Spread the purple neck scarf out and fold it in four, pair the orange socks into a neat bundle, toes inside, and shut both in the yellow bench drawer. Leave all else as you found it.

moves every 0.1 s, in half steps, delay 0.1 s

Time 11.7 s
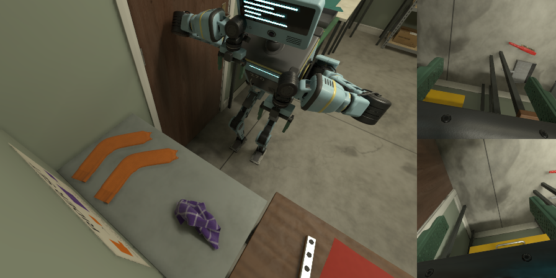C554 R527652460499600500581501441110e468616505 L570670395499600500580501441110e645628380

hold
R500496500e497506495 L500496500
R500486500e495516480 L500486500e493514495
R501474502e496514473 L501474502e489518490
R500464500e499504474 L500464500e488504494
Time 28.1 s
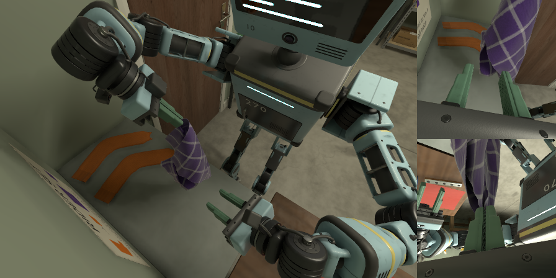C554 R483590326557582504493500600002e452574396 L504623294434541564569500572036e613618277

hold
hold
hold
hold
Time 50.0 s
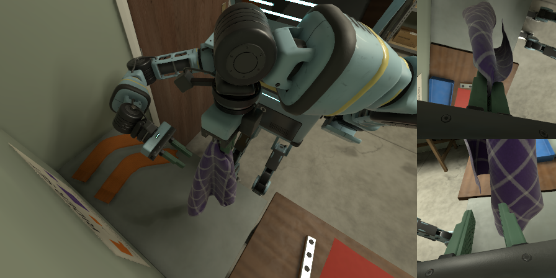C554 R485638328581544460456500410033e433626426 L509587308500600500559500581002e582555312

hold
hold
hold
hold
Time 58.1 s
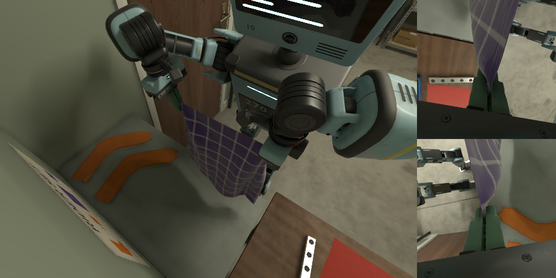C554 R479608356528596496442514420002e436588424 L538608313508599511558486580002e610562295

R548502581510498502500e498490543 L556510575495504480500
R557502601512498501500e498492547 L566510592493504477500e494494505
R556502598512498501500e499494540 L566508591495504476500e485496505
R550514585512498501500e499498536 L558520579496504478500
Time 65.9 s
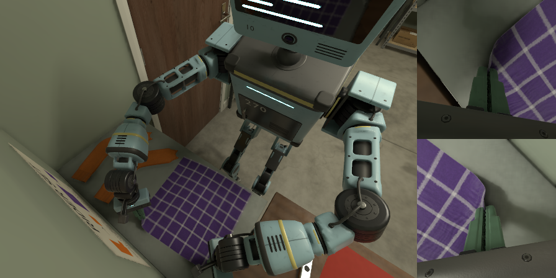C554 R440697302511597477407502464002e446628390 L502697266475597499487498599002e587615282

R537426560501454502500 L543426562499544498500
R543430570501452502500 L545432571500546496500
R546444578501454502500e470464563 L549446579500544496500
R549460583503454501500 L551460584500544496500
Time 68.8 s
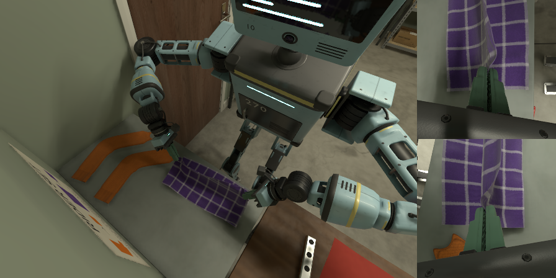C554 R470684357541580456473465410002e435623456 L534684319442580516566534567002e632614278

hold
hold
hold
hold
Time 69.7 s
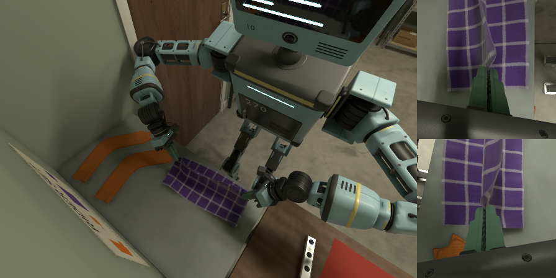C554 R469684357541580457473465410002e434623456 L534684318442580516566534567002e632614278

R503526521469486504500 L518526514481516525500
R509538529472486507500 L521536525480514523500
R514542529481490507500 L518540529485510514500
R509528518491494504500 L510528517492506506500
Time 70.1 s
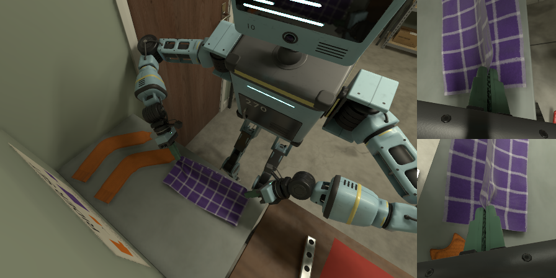C554 R471691362543573447482449416002e437624462 L538690322433573512566551556002e638623280

R501510506
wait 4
L502500499
L501502497
hold
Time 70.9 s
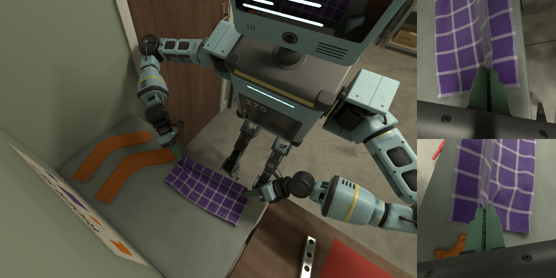C554 R472693363543572446484447417002e437625464 L539692323432572512566553554002e640627281

hold
hold
R483470473504504500500 L484470472505498496500
R467440445510508497500e485488459 L468440442507494492500e473420484
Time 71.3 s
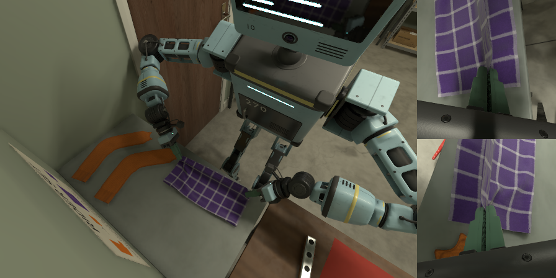C554 R471692363543572446484448416002e437625464 L538692323432573512566552554002e640627281

R459430433513510498500 L457432430508492489500
R458436431513510498500 L456438428507492488500
R456446428513508496500 L457446425508492489500
R454456422513506496500 L455456420508492489500
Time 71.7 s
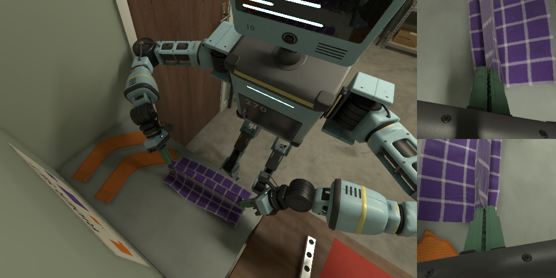C554 R462678348541577450477456413002e434623453 L529678307437577513566544561002e633610279

R454468422514506498500 L453468421508494489500
R460478435513506498500e495490425 L460478435509496491500
R495504494504502500500e498492487 L497504495505500496500e491494500
R534530557497498504500 L536530556498502501500e512494503
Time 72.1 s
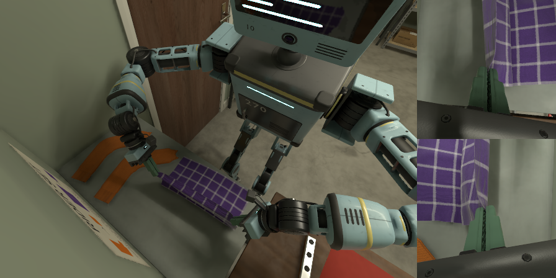C554 R454672333541580456473465410002e432622435 L520672293442580516567535566002e625603278

R551546588495494504500 L552544586496504502500
R552554586498492505500 L551552588495508498500
R548566577504488509500 L547564579494512492500
R544570570511484513500 L541570571492516484500
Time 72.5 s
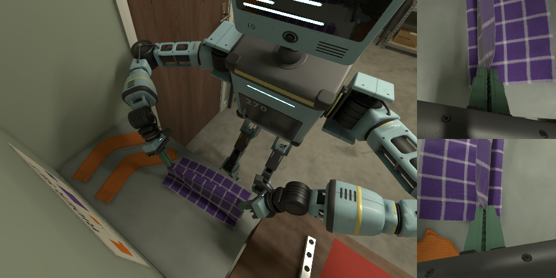C554 R464683350540581457479463410002e433623448 L531682310443581516570537561002e628605278

R539568559520484519500 L533566560491516473500e441514493
R533560546529486524500 L523556549492516464500e412492496
R526552536536486529500 L517550541491516453500e385480502
R520542528538486528513 L513542532493514452513e384484512
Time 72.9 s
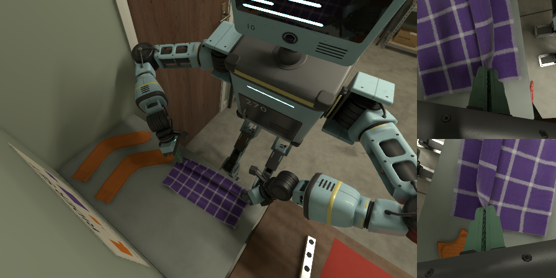C554 R472697362531592476494476403002e433625448 L537696323464592516584524550002e617609277

R513526518527490518500 L510526520496508469500e427492510
R503506507510496506518 L505506506497502490522
R503502505 L505500502499500498500
R502498508503500501500 L506498504501500497500
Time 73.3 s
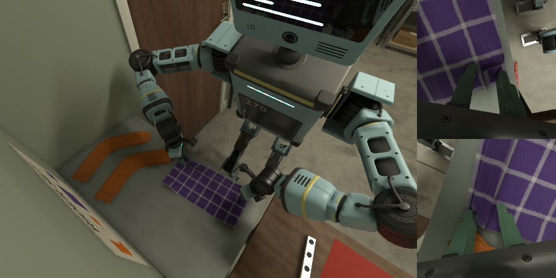C554 R474701365521597492502491400030e433627438 L539701326483597514589509545030e600607279

R500498527516500501500 L522498514508500485500
R499494545530500499506 L539494521516500473506
R500478542529500500500 L535476518513500476500
R501458526518500500508 L524458513507500483508
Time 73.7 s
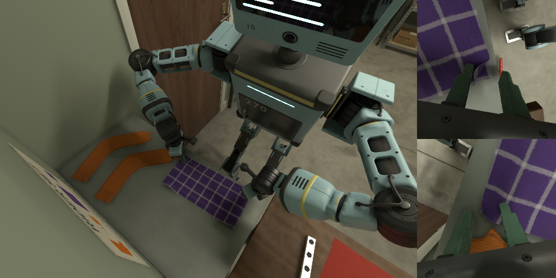C554 R474700372521598506502506400036e432626437 L545700329496598521589494545036e600606279

R502440513509500500500 L512442506505500491500
R500436504e496470502 L503436501e517458503
R500460500 L502460499
R500488500 L501488502
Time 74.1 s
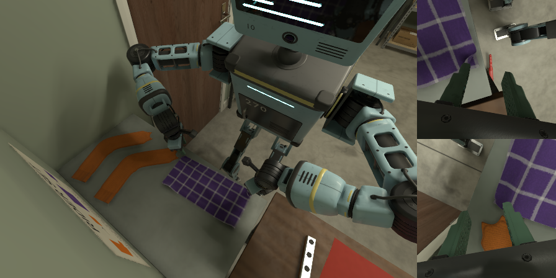C554 R474688375520597512502512401044e432621438 L547687330501597524589488545044e603599279

hold
hold
hold
L500500500
R511500495498494501500 L492500488498486496500
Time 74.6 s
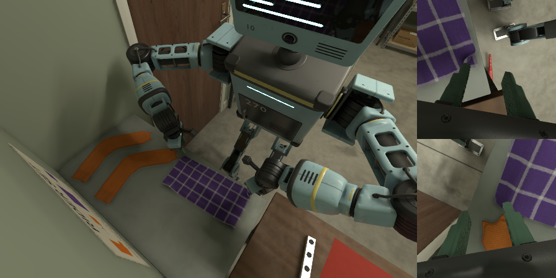C554 R474688375520597512502512401044e432620438 L547687331501597524589488545044e603598280

R527500487497484504500 L476500469497462490500
R538502482496476506503 L467502454498448486503
R543502479495472504500 L465502450497442484500
R543502479495472504505 L465502450497440484500e480494505
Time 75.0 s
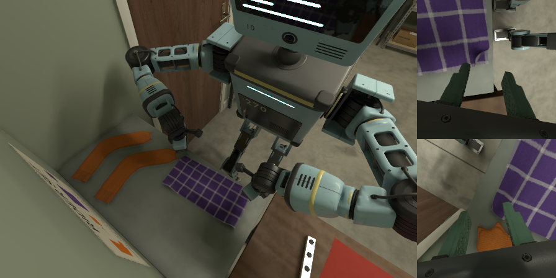C554 R479688372517598512512510401044e432621432 L543687325502597523575483564046e602598280

R542502482494472505500 L466502452497442484500e477490507
R542502482494472505500 L466502452497442484503
R543502479496474506500 L464500453495442485500
R543502479496474506500 L466502452495442485500
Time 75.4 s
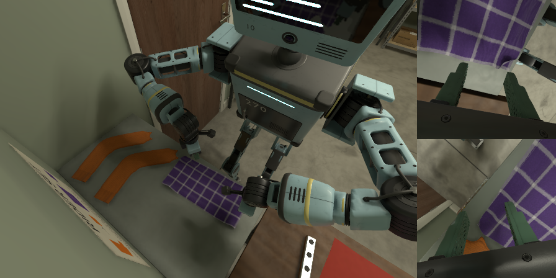C554 R489688368510599511533507406049e433622420 L535687314504597523536477590050e597597281

R543502479494472505500e515498444 L465502450497442484500
R541502480494472505504 L467502454498442486503
R542500477494472505500 L469502459495442485500
R545500474495474504500 L474502464495444485500
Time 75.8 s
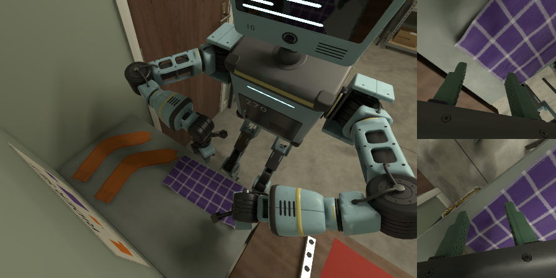C554 R498689363504600509551506414053e437622407 L527688304506597523491478597053e591598282

R549502468495474504500 L477500471496446487500
R556502455495476504500 L483502479498452487500
R562502444495480504500 L489502487497462490500e484494508
R568502434495480504500 L497502495497468490500e489496505
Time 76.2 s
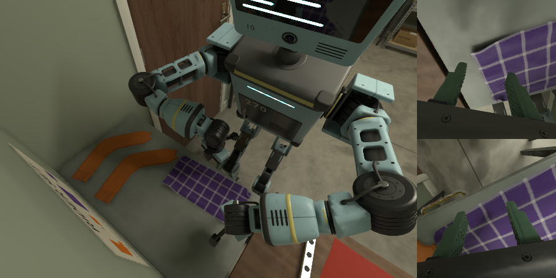C554 R509689356498600506567505426053e444623392 L522688298507597524451483585053e586599284

R570502429497480504500 L501500502498468492500e501508497
R571502426497482504500 L504504509498468492500
R570502424495482503500 L507502510497470493500
R571502426495482503500 L508502512498470492500
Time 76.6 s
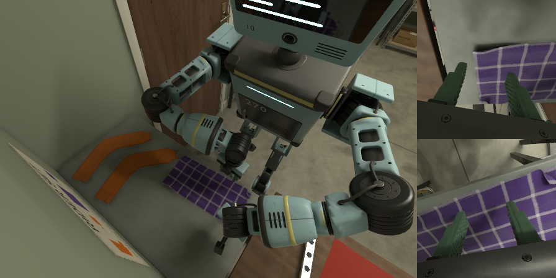C554 R524689341494600503577506436053e459624374 L522689298508597525430488570053e586599284

R571502426495480503500 L506502513498468492500e502500499
R556502442496484502500 L506502508499476494500e507504497
R526502472 Le505504497
L501502502499498498500
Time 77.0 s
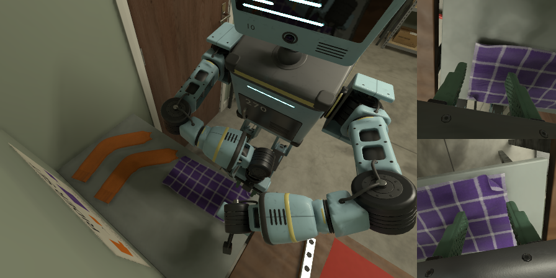C554 R539690326492600499585507447053e475624362 L524689300508596525416493553053e586598284

hold
hold
hold
R479518526504502509500 L498530501
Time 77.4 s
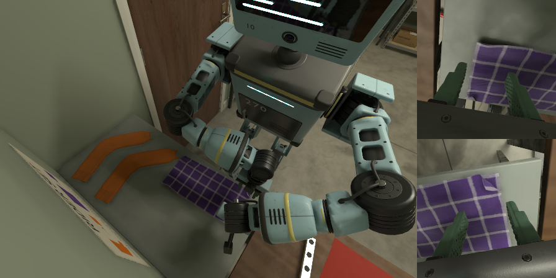C554 R539690325492600499585506448053e476624362 L524689300509596525415494552053e586598284

R457534549510502515500 L495560504500502500500
R462538545508502512500 L495564504
R479534530506502508500 L496546502e495540498
R496530515 L500532500e505534496
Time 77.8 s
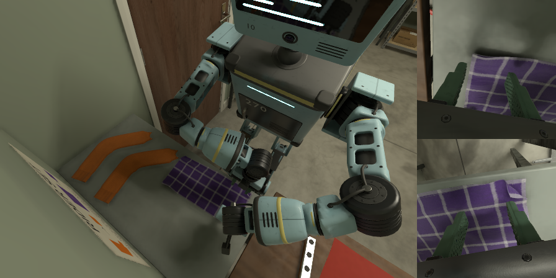C554 R533696332485599503583515447053e473626364 L523699301509596525416494553053e583605284

R510524502501500502500 L502522499e503526496
R523516498 L500510500500502500500
R533510495
R532506493
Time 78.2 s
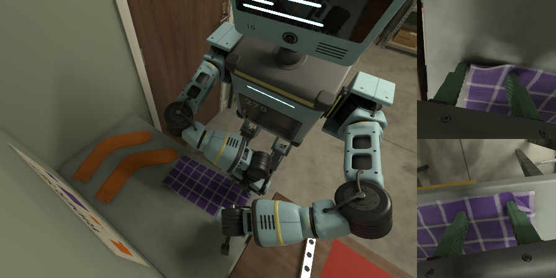C554 R534701334483598505583517447053e475629363 L523703301510596524416495553053e583610284

R526506494
R514506498
hold
L500508500
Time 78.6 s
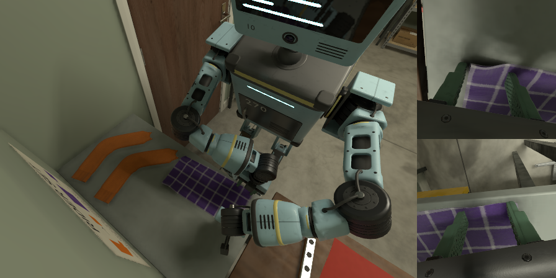C554 R540702333483598505583517447053e480631361 L523703301510596524416495554053e583610284

R498498496
R500490478498500496500
R502486462494500492500
R498498459492500488500
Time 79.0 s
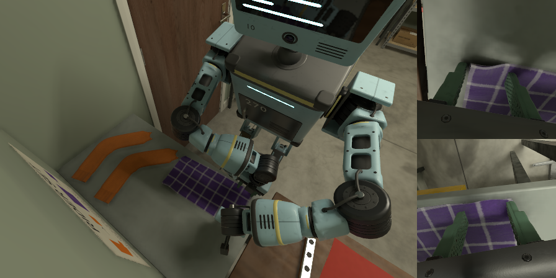C554 R540701330485599504583515447053e480630361 L523703301510596524416495554053e583610284

R492514464491500486500
R494522478
R497522493498500496483 L500508500502500504483
R496514502500500500500 L496508502503500505500
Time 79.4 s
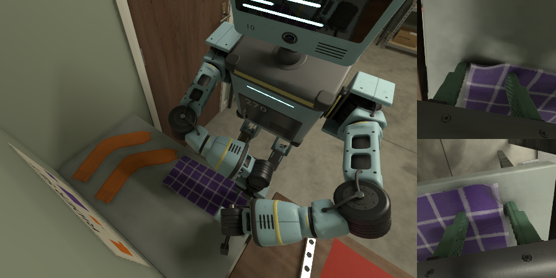C554 R540704324492600499584507446053e478632362 L523703301510596524416495554053e583610284

R487508506503500505470 L490508507503500507468
R481508511505500506500 L482510513505500506500
R479508512505500506490 L479508517505502506490
R479508512504500509490 L479510517506502508490
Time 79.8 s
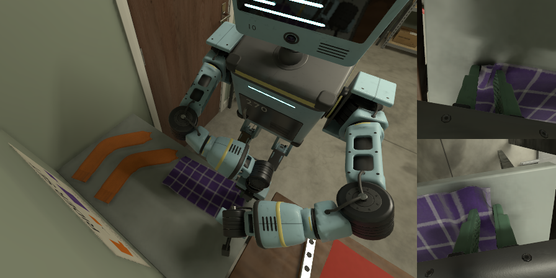C554 R539704324491600500584507446015e478632362 L522703301507596526416492553015e584610284

R480508510504500509493 L483510515506500508492
R484508508504500505495 L486510511505500506494
hold
hold
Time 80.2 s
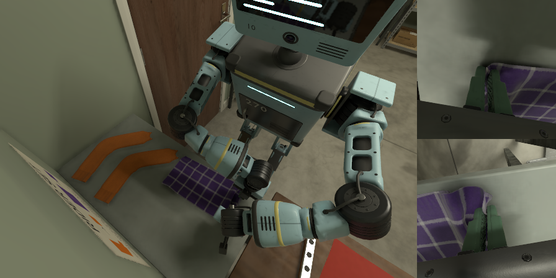C554 R536704326488599501584511446005e478631362 L520703302505596527416489553007e584611284

R497508504501500502500
hold
R497508504501500502490
R495504504502500499500 L492504506501500502500
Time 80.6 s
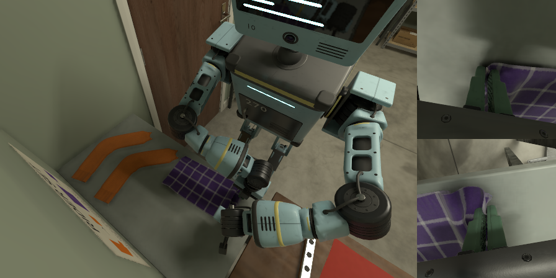C554 R536704326487599501584512447004e478631362 L520703302505596528416489553006e584611284

R485478510500500496500 L484480512499500498500
R472448516497500493500 L473450517497500495500
R464432522495500494500 L463430520496500495495
R458430529496500495500 L457430525
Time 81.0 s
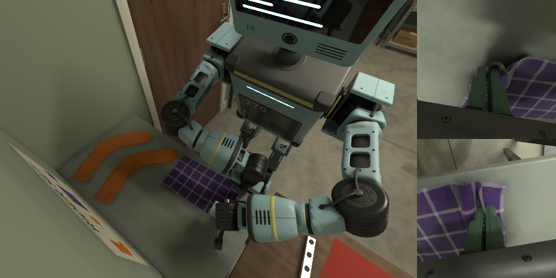C554 R532697328490600500584508446002e473628364 L516696305507596526416492554004e581608285

R446434535497500499500 L447436532499500503500
R435440540499500503500 L436442537499498507500
R430446544499500503500e438456552 L430448543499498507500
R429454545497500504500e438460561 L428456544499500507500
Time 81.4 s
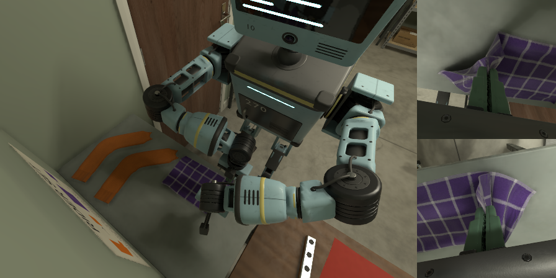C554 R520682336490599497584506446002e459619373 L504682312504597525416490553002e574601290

R425474547497500504500e443474565 L426472544498500510500
R421490549498498505500 L422488546499498512500
R418506551498498505500 L421508547502498513500
R422514546497500504500 L421512544500500513500
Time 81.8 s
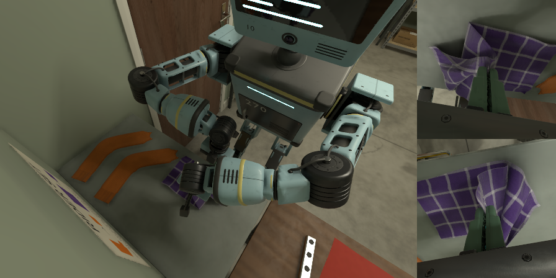C554 R503677347487599494585507447002e446613388 L487677323498597525416485552002e563601298

R453514531499500503500 L451514528
R486506511 L485504510
hold
hold
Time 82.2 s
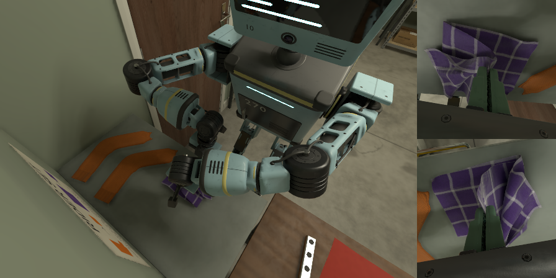C554 R494679352486599493584508447002e439614400 L479679328494597525417481553002e556604304

R500500500 L499502498
hold
hold
hold
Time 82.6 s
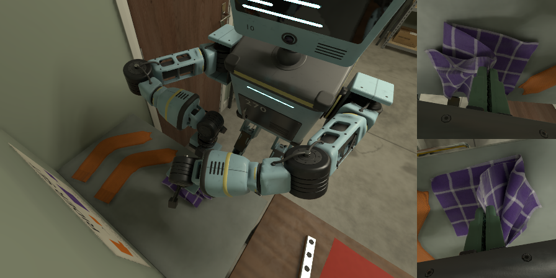C554 R494679352486599493584508447002e439614399 L479679328494597525417481553002e556605304

hold
L500500500e502516495
Le510530489
L500500500e508538489
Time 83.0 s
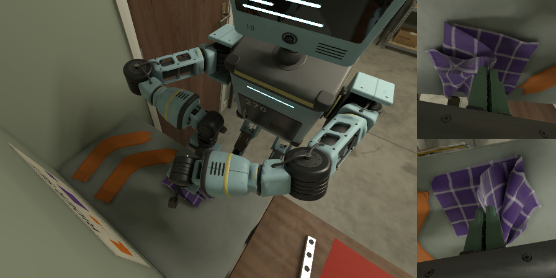C554 R494679352486599493584508447002e439613399 L479679328494597525417481553002e556606303

Le505542491
Le505540493
R492506506 L490506507502500504500e502540499
R466522521498500501500 L465520524505500511500e487538515
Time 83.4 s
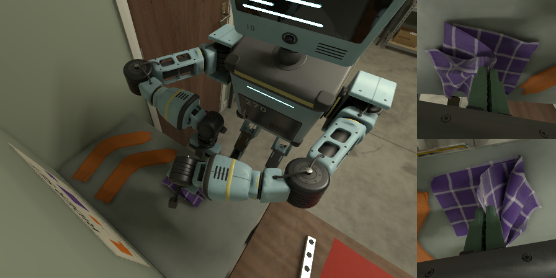C554 R494680352486599493584508447002e439614399 L479679328493597525417481552002e558615301

R441538535 L441536539507500519500
R433544541499500503500 L430540544509500523500
R439544538497500504500 L436540542508500521500
R454546529 L453544531504500513500
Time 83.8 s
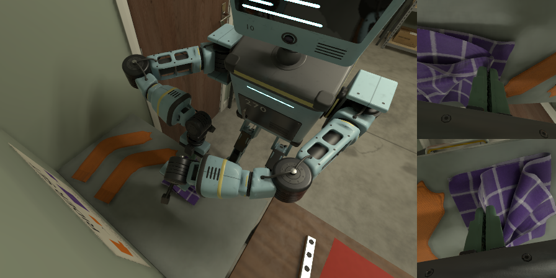C554 R482688359485599492584509447002e435617412 L466686336481593531420467551002e553623307

R466548521 L465546524503500507500
R472550516e497516526 L473548517
R477546513500500500516 L477544513500500500516
R486526509 L486526509498500501500
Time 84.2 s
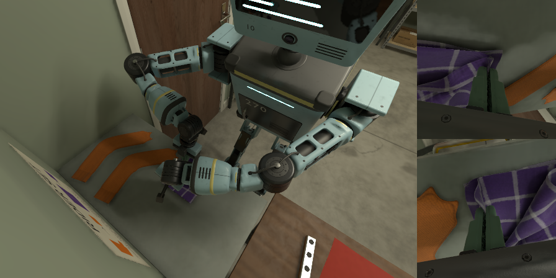C554 R475698364484598491584509447002e433621422 L459697341477592533422463550002e548631316

L495508504
hold
Le502514504
R500500500500500500518 L498500501500500500518
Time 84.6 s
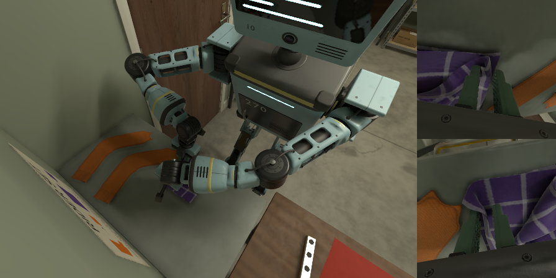C554 R474700364484598491584509447018e433622424 L458699341477592532422463550018e546633320

R498500501 Le502514504
R496500502 L496500502
R478498515509500514500 L478498515509500514500
R454494529520500533511 L453494531520500533510
